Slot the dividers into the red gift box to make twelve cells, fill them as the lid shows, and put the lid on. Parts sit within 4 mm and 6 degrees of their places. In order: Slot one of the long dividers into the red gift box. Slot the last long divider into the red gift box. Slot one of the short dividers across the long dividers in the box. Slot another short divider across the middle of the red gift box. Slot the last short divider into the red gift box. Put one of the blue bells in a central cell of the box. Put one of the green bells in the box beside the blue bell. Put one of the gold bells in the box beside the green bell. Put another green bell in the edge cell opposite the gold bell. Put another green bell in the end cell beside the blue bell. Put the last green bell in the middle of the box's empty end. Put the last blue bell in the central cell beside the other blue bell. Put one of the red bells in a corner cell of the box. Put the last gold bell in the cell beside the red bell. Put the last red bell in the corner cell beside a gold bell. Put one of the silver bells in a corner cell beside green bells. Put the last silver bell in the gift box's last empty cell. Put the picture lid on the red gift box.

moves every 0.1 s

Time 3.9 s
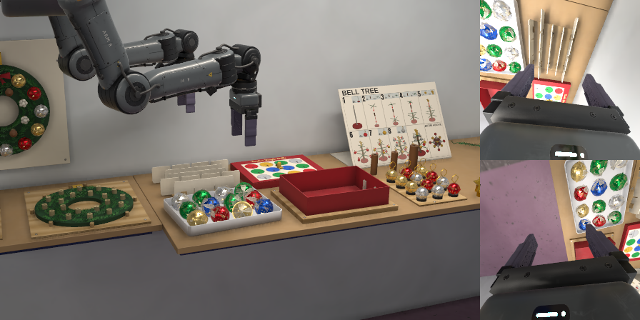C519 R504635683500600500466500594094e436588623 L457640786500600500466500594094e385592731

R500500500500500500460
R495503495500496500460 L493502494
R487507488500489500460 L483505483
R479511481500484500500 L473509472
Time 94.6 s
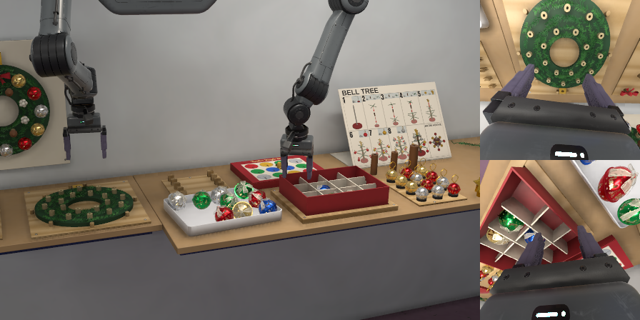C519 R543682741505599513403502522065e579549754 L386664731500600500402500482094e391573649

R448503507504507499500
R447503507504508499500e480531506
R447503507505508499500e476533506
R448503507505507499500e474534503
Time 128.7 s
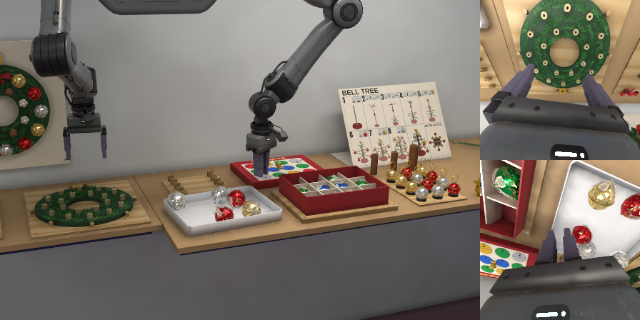C519 R515680737500600500440500420025e576556752 L386664731500600500402500482094e391573649

R464512487500497500540
R468511489500497500530
R475509491
R486505495500499500500e490511502
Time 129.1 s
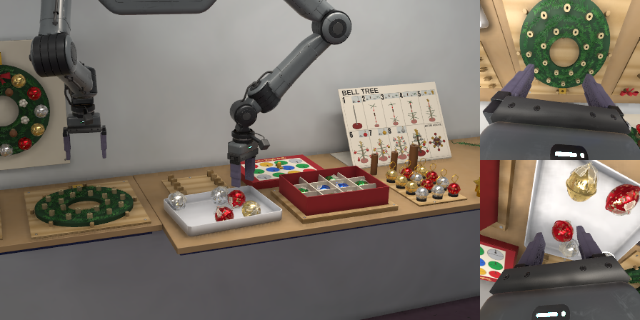C519 R503685732500600500443500418062e568568751 L386664731500600500402500482094e391573649

hold
hold
hold
R497503501500507500500
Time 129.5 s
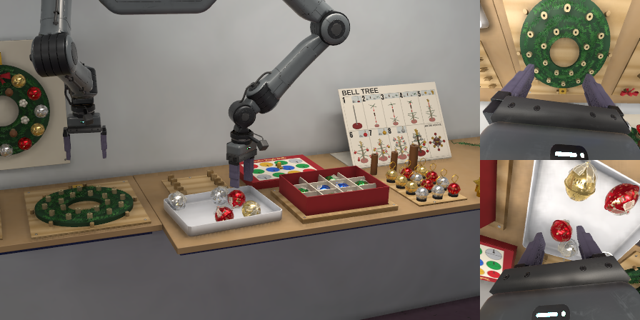C519 R502685733500600500442500418062e567569751 L386664731500600500402500482094e391573649

R495507502500514500500
R496514501499512500500
R497520502500507500500
R498524501500503500500
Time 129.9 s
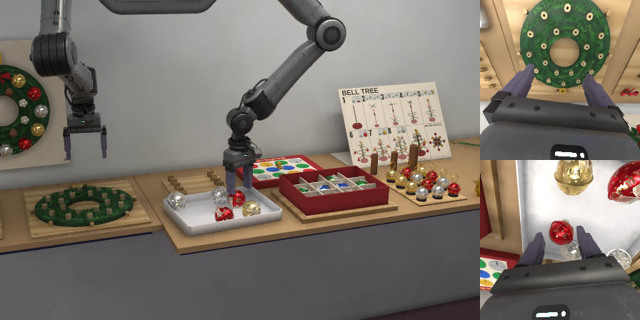C519 R501692733500600500430500428062e564573749 L386664732500600500402500482094e391573649

R499523500
R501514500
hold
hold
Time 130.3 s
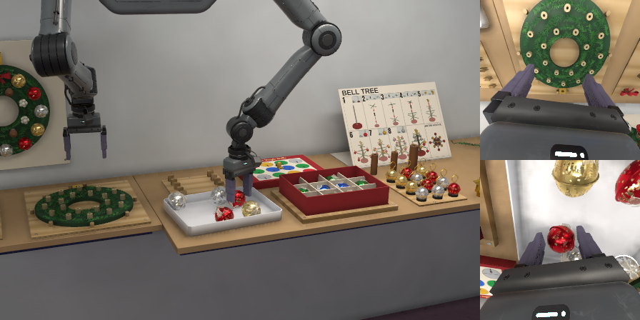C519 R501697733500600500430500428062e561576748 L386664731500600500402500482094e391573649

R500500500500500500481
hold
hold
hold
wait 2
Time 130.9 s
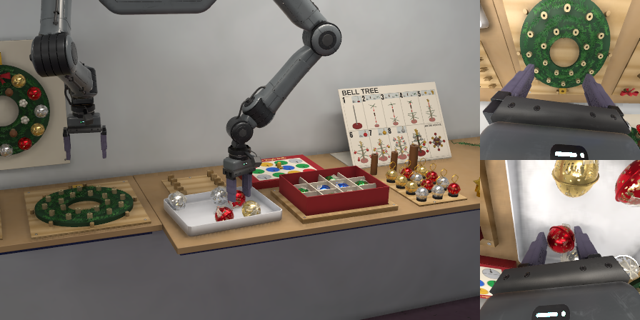C519 R501697733500600500430500428054e561576748 L386664731500600500402500482094e391573649

R500486500500500500490
R500472500
R505462502e519479506
R509459505e522474508
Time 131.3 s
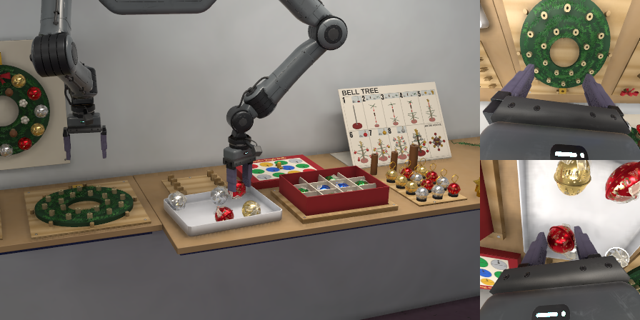C519 R501686733500600500430500428054e566570749 L386664731500600500402500482094e391573649

R518465509500497500500
R528475512500493500500
R537487517500491500500
R543495520500490500500
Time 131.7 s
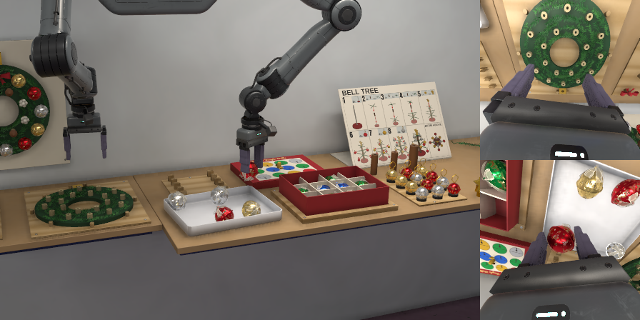C519 R513675739500600500437500423054e576556752 L386664731500600500402500482094e391573649

R545499521500490500500
R546500521500490500500
R546501521500490500500
R544502521500491500500
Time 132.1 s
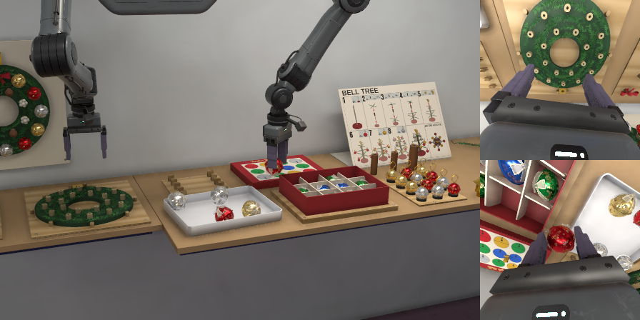C519 R533675749500600500450500414054e582544753 L386664731500600500402500482094e391573649

R538508518500492500500
R530516513500493500500
R518524508500495500500
R508529504
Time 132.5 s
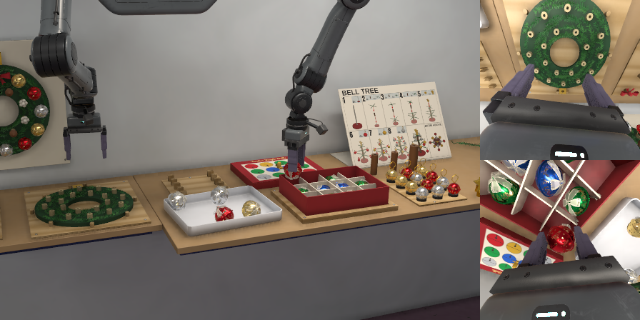C519 R546682755500600499459499409054e582543753 L386664731500600500402500482094e391573649

R503526502
R501520500500500500510e491517504
R500510500500500500507
R500503500
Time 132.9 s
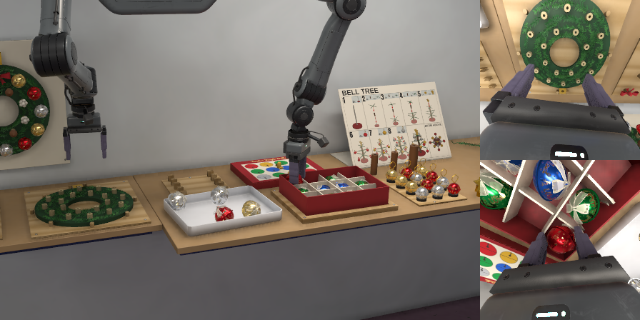C519 R547690755499600500459499409054e578550755 L386664731500600500402500482094e391573649

hold
hold
hold
hold
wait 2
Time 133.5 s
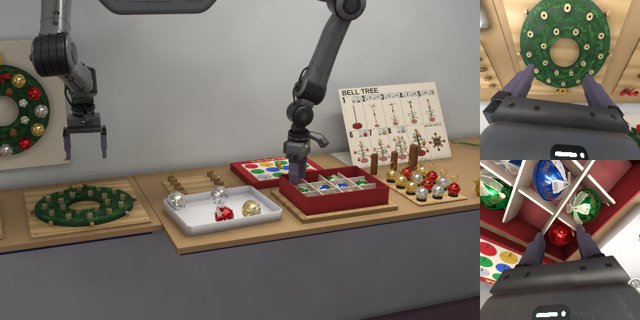C519 R547690755499600499459499409061e578550755 L386664731500600500402500482094e391573649

R499488500
R498476498
R494476492501501501500
R487483484502501503503
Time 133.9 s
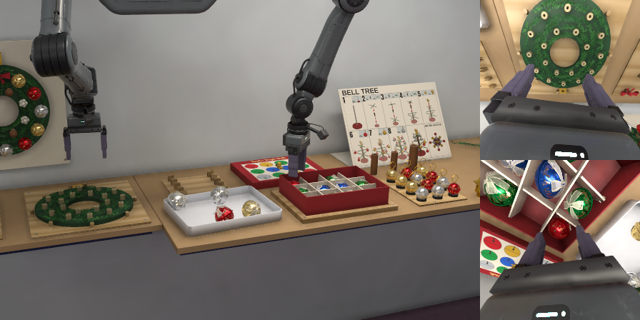C519 R546683754499600500459500409061e581544754 L386664732500600500402500482094e391573649

R479492474502500504500
R473499467503500506500
R469503463503500507500
R469503461503500507500
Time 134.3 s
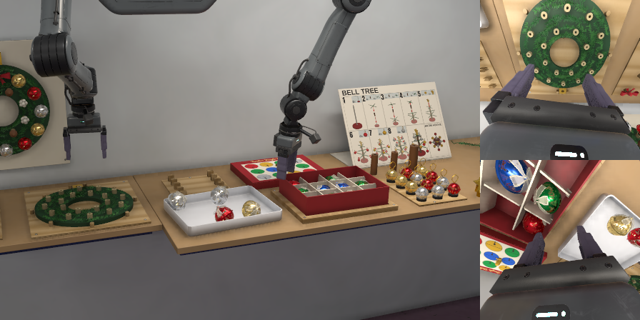C519 R535681740491599504459499409064e581547750 L386664731500600500402500482094e391573649

R469503462504500507500
R469503461504500507500
R469504461503500507500e489525486
R469503463503500507500e487526485
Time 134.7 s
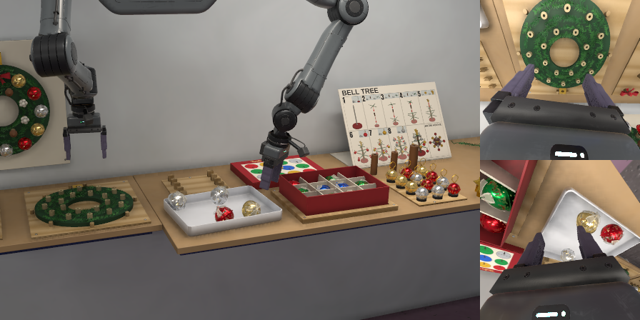C519 R521683723480598508459499409064e577557743 L386664731500600500402500482094e391573649

R472502468503500506500
R478502472503500504500
R487501484502500503500
R496500495
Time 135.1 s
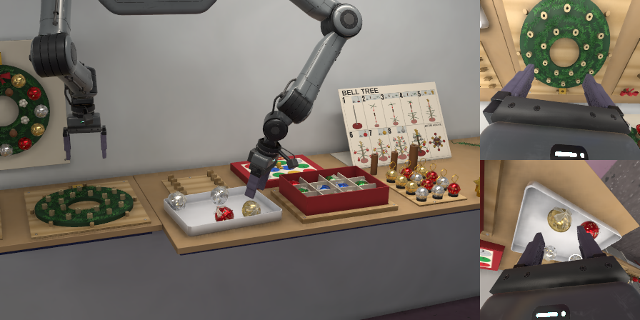C519 R511683711473596512458500409064e573564737 L386664731500600500402500482094e390573649

hold
hold
R498509501
R495517503
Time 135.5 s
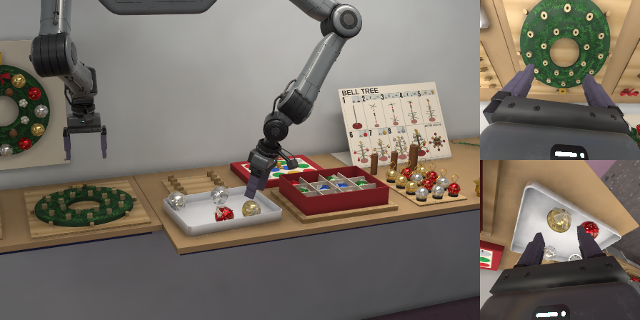C519 R512685711473596512458500409064e572565736 L386664731500600500402500482094e391573649

R493521503499500499500
R494521503
R495519503
R496516502
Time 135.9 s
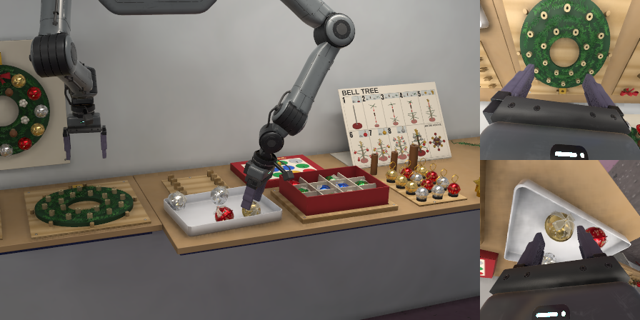C519 R509694713474596512458500409064e568571736 L386664731500600500402500482094e390573649

R497509501
R499503501
hold
R501500500500500500479
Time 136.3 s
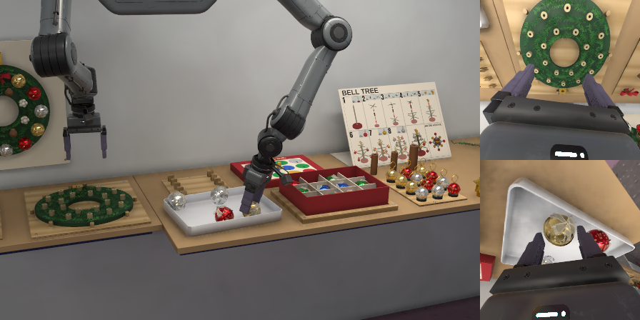C519 R508696713474596512458500409064e566573735 L386664732500600500402500482094e391573649

hold
hold
hold
hold
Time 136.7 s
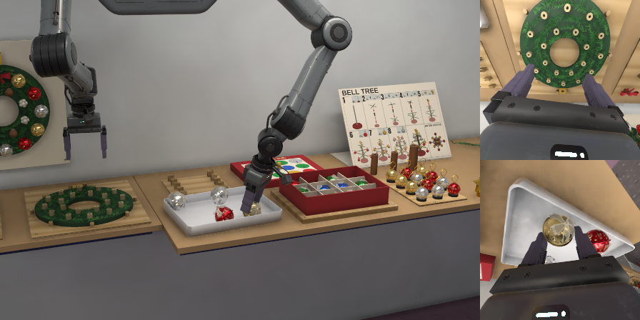C519 R508696713474596512458500409054e566573735 L386664731500600500402500482094e391573649

hold
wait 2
R500484499
R500468500e515482507
R505459504e519475510
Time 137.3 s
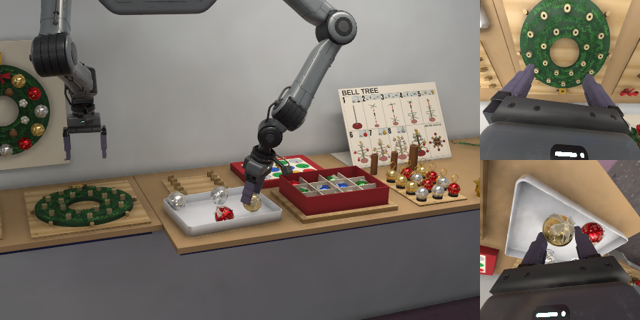C519 R509687713474596511459500409054e569569737 L386664731500600500402500482094e391573649

R509458511500501500500
R519467520498506498500
R528480529496512496500
R535491535496515496500
